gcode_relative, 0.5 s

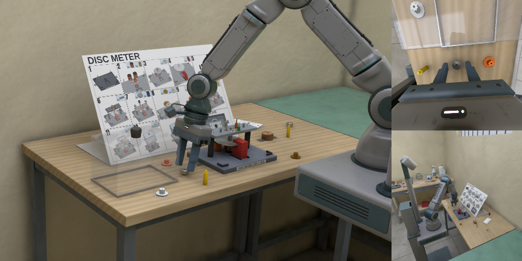R 449 356 31, 0 20 -98, 100 -1 0, 43. Base. Camera -737 1322 631, 73 -61 -31, -63 -78 5

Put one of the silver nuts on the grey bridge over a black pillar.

G91 G1 X-0.1 Y0.2 Z-6.2 A0.0 B0.0 C0.0 S19.8
